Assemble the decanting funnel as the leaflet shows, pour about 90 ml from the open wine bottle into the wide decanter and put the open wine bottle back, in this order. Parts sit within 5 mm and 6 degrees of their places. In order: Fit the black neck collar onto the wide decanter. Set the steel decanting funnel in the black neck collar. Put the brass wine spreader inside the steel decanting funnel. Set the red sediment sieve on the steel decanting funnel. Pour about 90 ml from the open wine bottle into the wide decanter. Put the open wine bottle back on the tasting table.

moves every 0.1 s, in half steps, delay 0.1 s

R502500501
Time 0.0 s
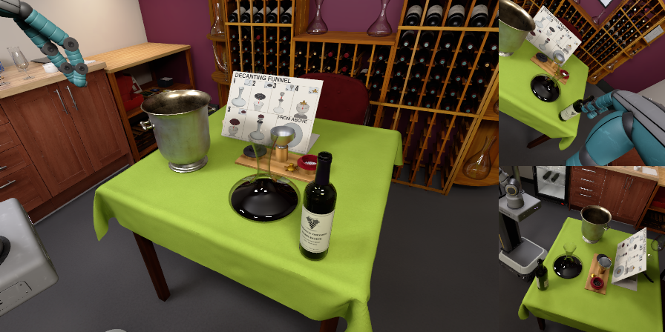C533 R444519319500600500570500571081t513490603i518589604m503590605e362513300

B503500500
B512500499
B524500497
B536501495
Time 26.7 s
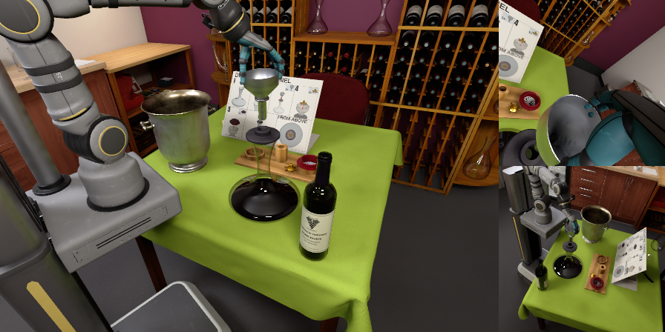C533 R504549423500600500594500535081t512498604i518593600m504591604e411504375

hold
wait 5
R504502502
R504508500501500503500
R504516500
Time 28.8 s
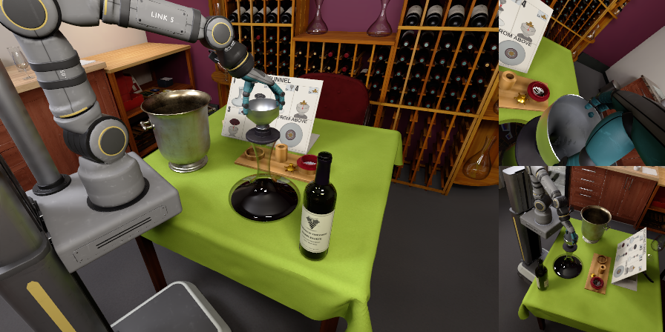C533 R505569423498600500594502535081t513499605i518594600m503591604e414503379

Rt500501500i500501500m500501500
Rt500499500i500501499m500501499
Ri500501499m500501499
Rt500499500i500502498m500502498
Rt500495499i500507495m500506496
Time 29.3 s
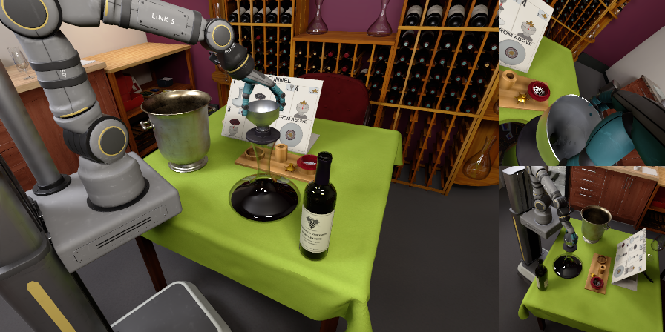C533 R505570423498600500594502535081t513496604i518596599m503593603e414503379

Rt500484494i500512491m500511492
Rt500480491i500511493m500512492
Rt499484491m501507495
Rt498492494m501502499
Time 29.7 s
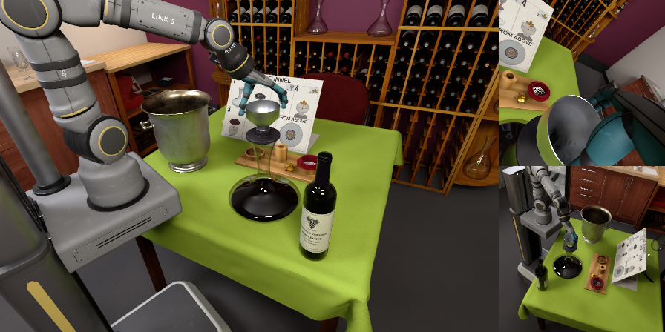C533 R505570423498600500594502535081t513483600i518607592m503603596e414503379

Rt500497497i500501499m500499501
hold
Rt501500500i500499501m500499501
Ri499497503
Ri499496504
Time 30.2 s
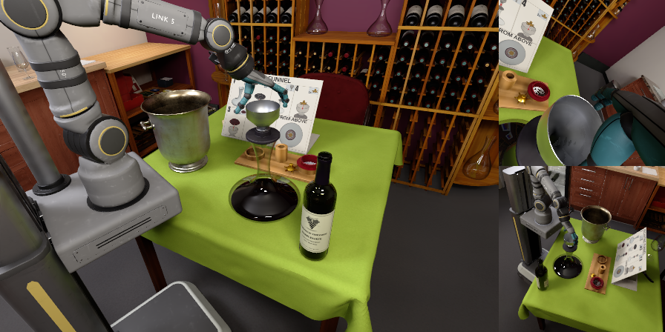C533 R505570423498600500594502535081t513474594i518609590m503605596e414503379

Ri500495504
hold
hold
R502494501
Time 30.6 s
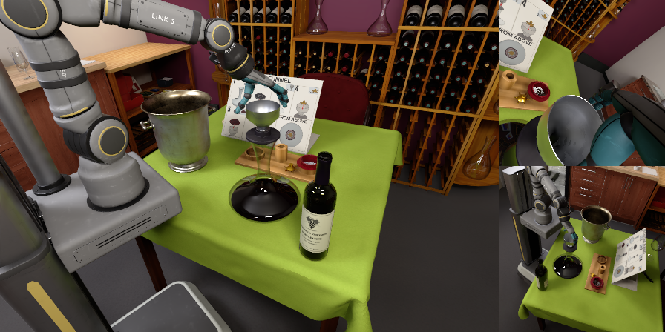C533 R505570423498600500594502535081t513475594i518604595m504604596e414503379

R504488502
R508480511500504500500
R514476522500508500500t500501501i500497502m500497502
R528474544498516499500t500506504i500492506m500492506
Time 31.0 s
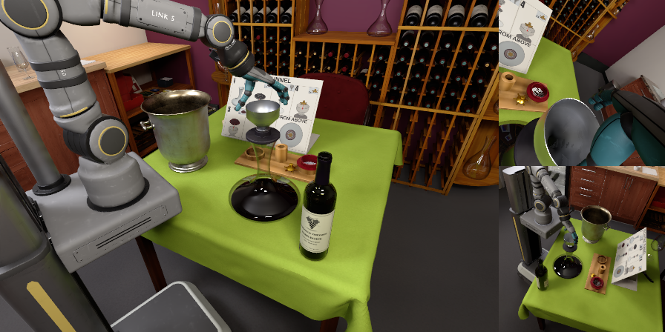C533 R506568424498600500594502534081t513475594i518604595m504604596e414503379

R538474564499522497500t500510507i500488508m500488508
R554482587499530497500t500510506i500488507m500488507
R563492602498536495500t500508504i500486506m500487504
R568504611498540495500t500507503i500487503m500487502
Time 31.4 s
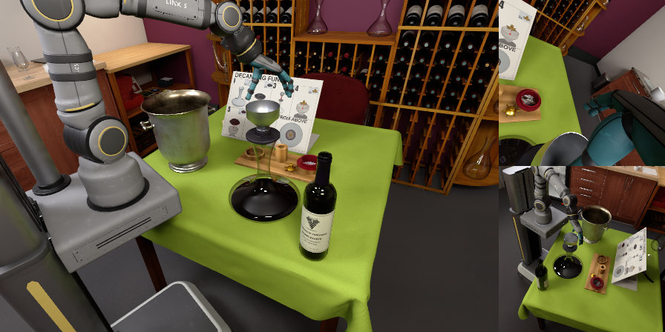C533 R512564435499600500598501521081t513484601i518592603m504592604e419502388

R566514610499542493500t500510503i500490502m500489501
R559532596499544493500t500512502i500491500m500489500e549544622
R551554581499544493500t500511501i500489500m500488500
R538582562499544493500t500507500i500488500m500488500
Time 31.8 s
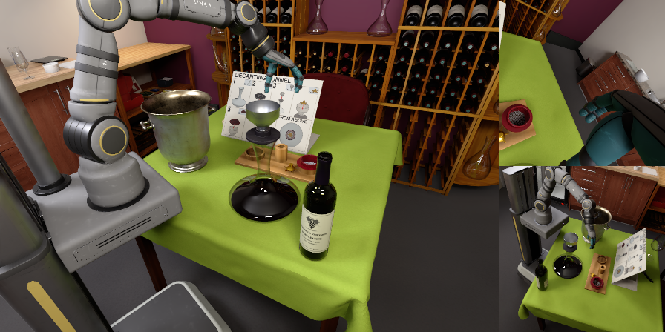C533 R523567452501600498600499496070t513496604i518578605m504578605e429507409

R527604546500542491500t500509500i500488500m500488500
R521622532500542491500t500513500i500488500m500488500
R515630525499542493500t500513500i500489500m500489500
R512636521499544493500t500512500i500495500m500495500
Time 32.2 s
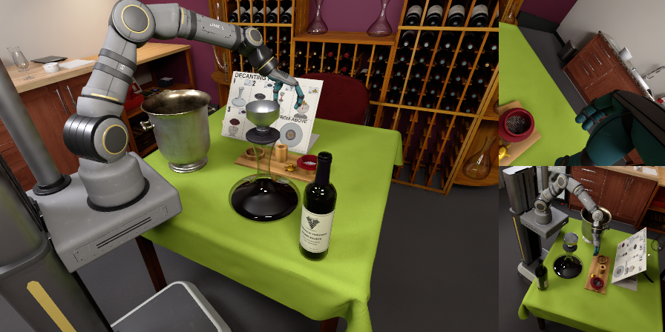C533 R528584460505600497596494471043t513507604i518563605m504563605e434517426

R510636520498542495500
R511636518499542493500t500508499i500494499m500497499
R510630516498540495500t500500501i500498500m500498500
R509616513498536495500t500504500
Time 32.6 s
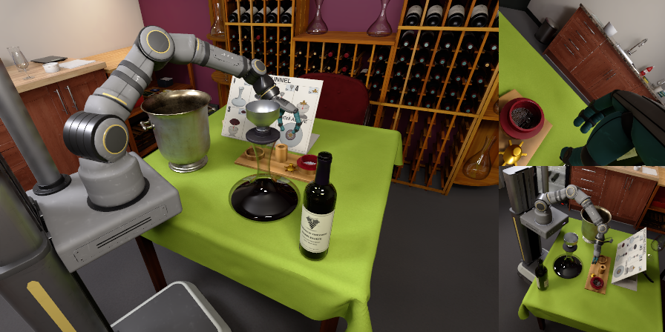C533 R530607463507600494585491448027t513518604i518557605m504559605e439533439

R507596510500530496500t501509499i500495499m500497500
R504568506502522496500t502523494i499487496m500493498
R503544504501514498500t500501500i500502500m500501500
R501522503i500506501
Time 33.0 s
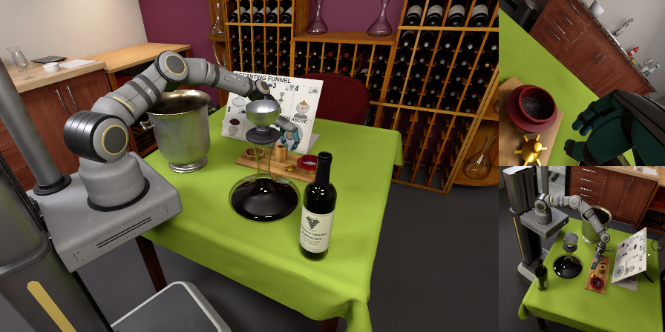C533 R531623465508599492575489435009t514530602i517549603m504554604e444549444

R502510501
hold
hold
Rt500499500
hold
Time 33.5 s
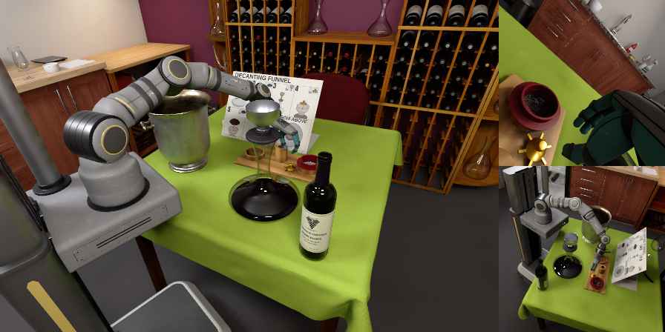C533 R531625465508599492574489433024t513521604i518558605m504558605e445552444

hold
hold
R501498498
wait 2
R502506501
R504516502
R505534503501500498500
R510550502
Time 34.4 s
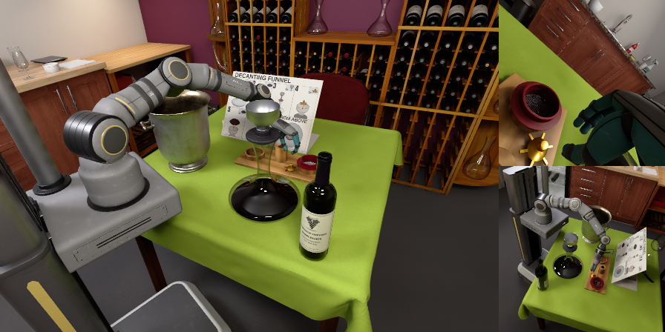C533 R531626466508599492574489433024t513521604i518558605m504558605e446552444

R512562503
R512566503
R508558502
R504546500
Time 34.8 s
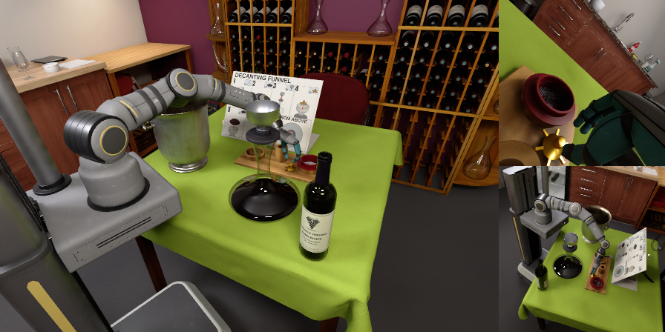C533 R533637466509599492574488433024t513521604i518558605m504558605e448560444

R502530501501500498500
R502518501
hold
hold
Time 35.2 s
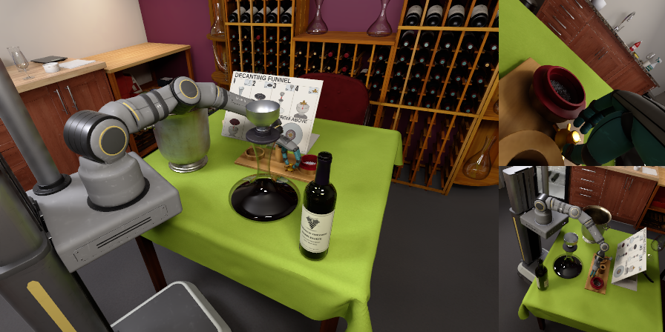C533 R533642467509599492573488433024t513521604i518558605m504558605e450566444

R501500498
Rt500502500i500498500m500497500
Rt500505500i500496500m500495500
hold
Rt500504500i500496500m500495500
Rt500504500i500496500m500495500
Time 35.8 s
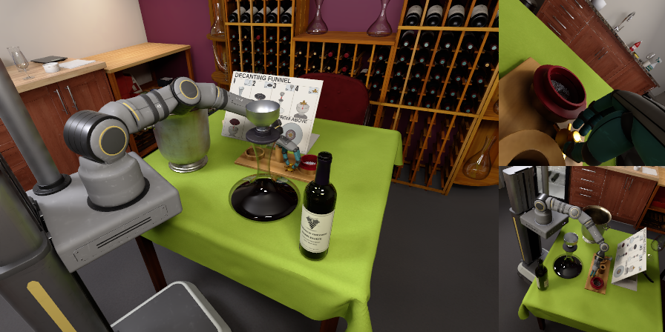C533 R533642467510599492573488433017t513524604i518554605m504554605e450566444

Rt500504500i500496500m500495500
Rt500504500i500496500m500495500
Rt500504500i500496500m500495500
Rt500499500i500501500m500495500
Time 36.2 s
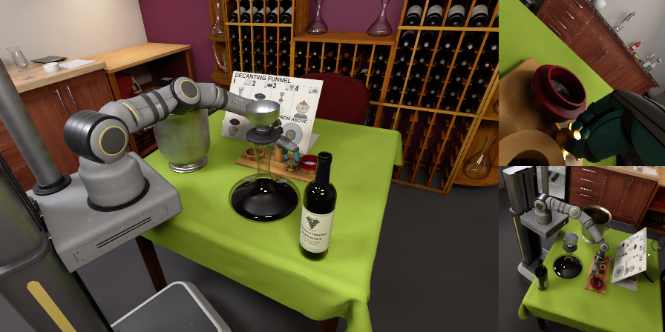C533 R533642467509599492573488433009t513528605i518551605m504549605e450566444

Rt500502499i500499499m500499499
Rt500507498i500496499m500499499
Rt500507498i500496499m500500499
hold
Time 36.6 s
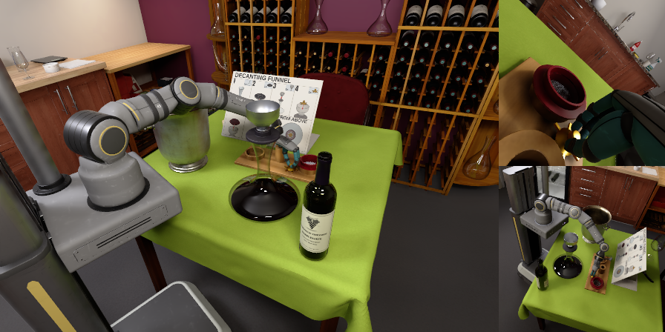C533 R533642467509599492573488433008t513528604i518550605m504547605e450566444

Rt500505499
hold
Rm500498499
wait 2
R498496499t501505498
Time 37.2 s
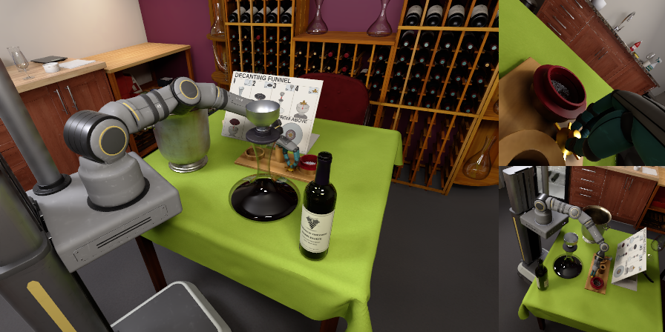C533 R533642467509599492573488433007t513529605i518550605m504547605e450566444

R496494498
R495484497t501506498
R490474498
R488454497500498500500i499496499
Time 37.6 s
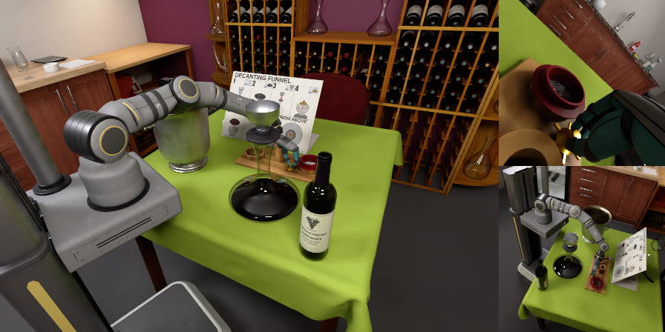C533 R533641466509599492573488433007t513529604i518550605m504547605e449565444

R486436496500494500500
R488412492500488500500
R487392490499484502500i500495498
R489376486499476502500
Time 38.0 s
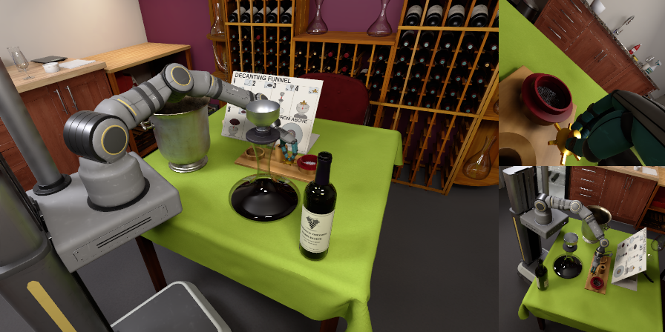C533 R531632466510599493575488435007t513529604i517550605m504547605e445555445

R490368484499470502500
R491362482499464502500
R489360482499462502500
R490360480499462502500
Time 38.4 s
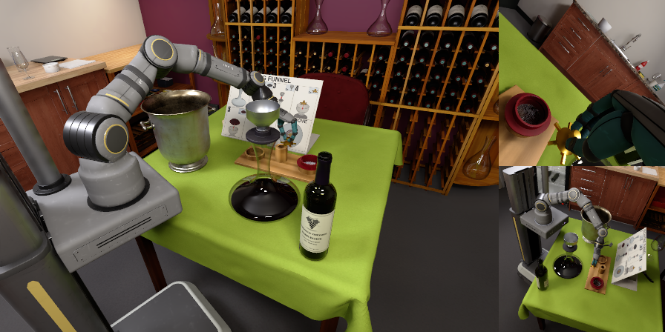C533 R529610464510599494585488449007t513529604i518549605m504547605e438536441

R490360480499462502500
R490360480499460502500
R491360481499460502500
R489364477499460502500
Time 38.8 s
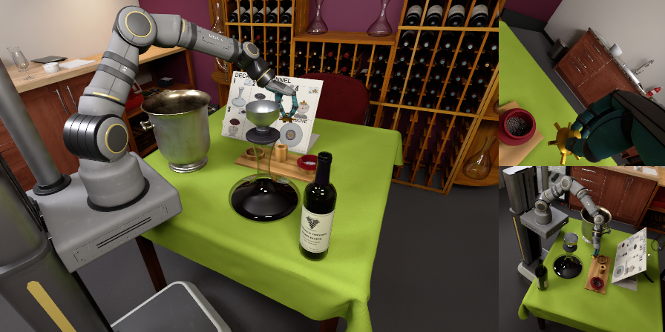C533 R527587461511599496595489469007t513529604i518549605m504547605e432519430

R487370472499462502500
R479386459501462503500
R471406444501462503500
R457432422501460503500
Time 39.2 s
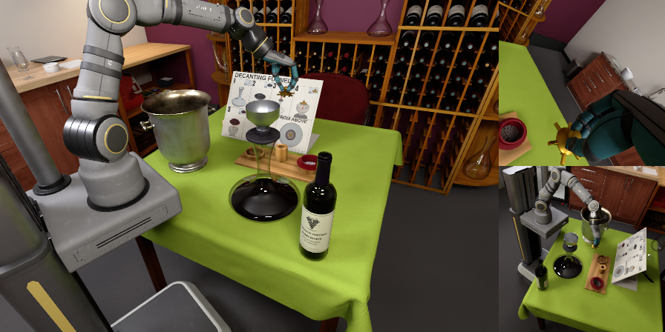C533 R525565457510599499599490492007t513529604i518549605m504547605e428509415

R446454407499460502500
R440472393499460502500
R437486389499462502500
R443492399499468502500
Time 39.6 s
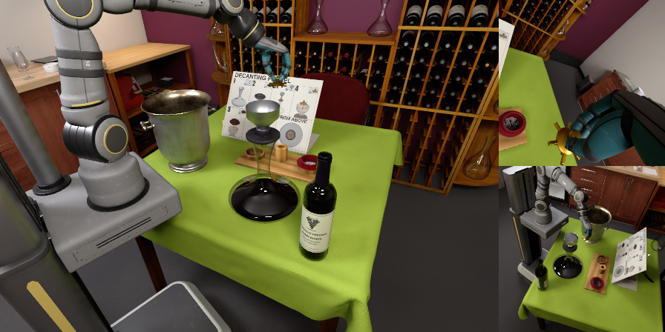C533 R516555442510600501598490515007t513529604i518549605m504547605e421503393

R452496414499474502500
R464498439499480502500
R477498459
R488500479501494503500
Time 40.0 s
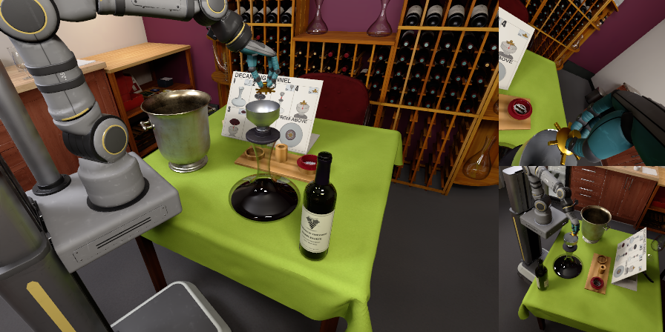C533 R508554427509600503594490532007t513529604i518549605m504547605e413504374

hold
R500500500499498502500
hold
hold
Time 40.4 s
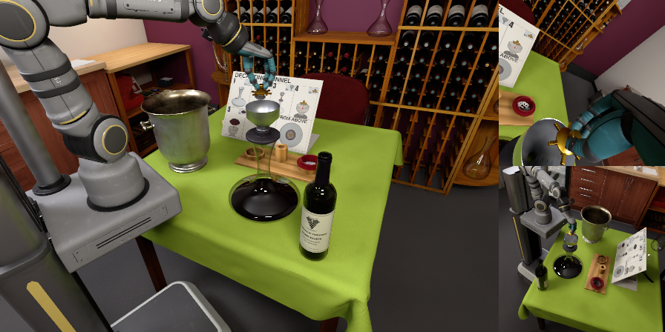C533 R506554424508600503593491535007t513529604i518549605m504547605e412505370

hold
R503506499
R503516499
R503532499
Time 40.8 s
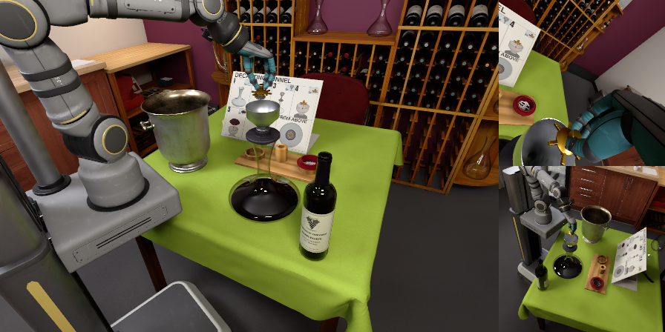C533 R506554424508600503593491535007t513529604i518549605m504547605e412505370

R504546500
R504558500
R504564502
R502560501
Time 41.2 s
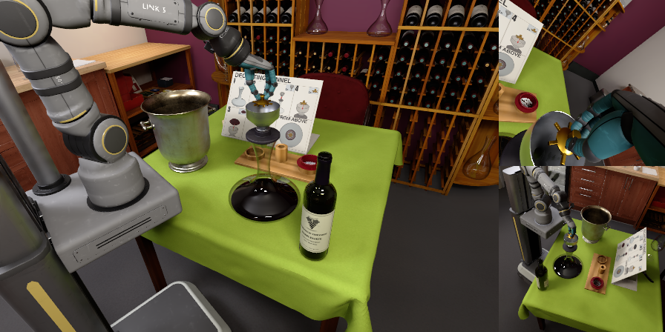C533 R506562424508600503593491535007t513529604i518549605m504547605e412505372

R502550501
R502538501
R502528501
R502516501
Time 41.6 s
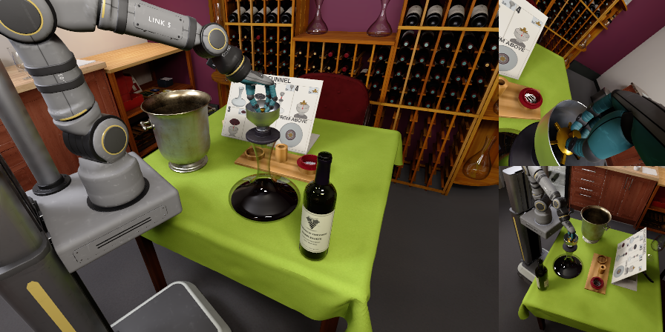C533 R506570424508600503593491535007t513529604i518549605m504547605e413504374

R502510501t500505499i500497499
Rt500502500i500499500m500499500
Rt500499500i500501500m500501500
Rt500499500i500501500m500502500
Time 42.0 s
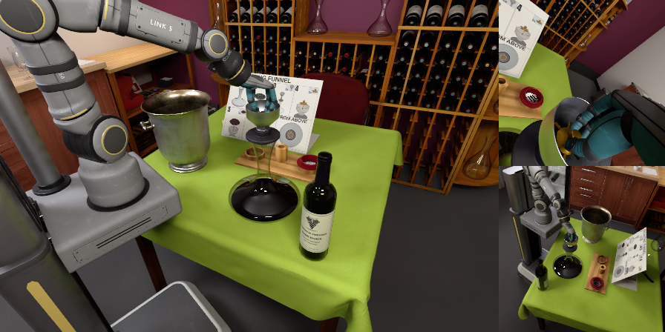C533 R506572424508600503593491535008t513528605i518550605m503547605e414504375

Rt500498500i500502500m500503500
Rt500498500i500503500m500503500
Rt500496500i500504500m500504500
Ri500503500m500505500
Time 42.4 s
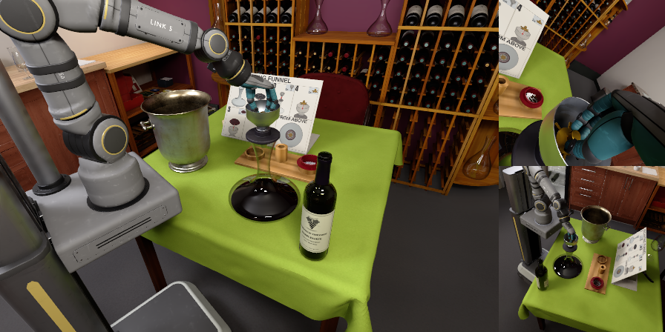C533 R506572424508600503593491535013t513526605i518552605m503550605e414504375

Rm500505500
Ri500501500
hold
hold
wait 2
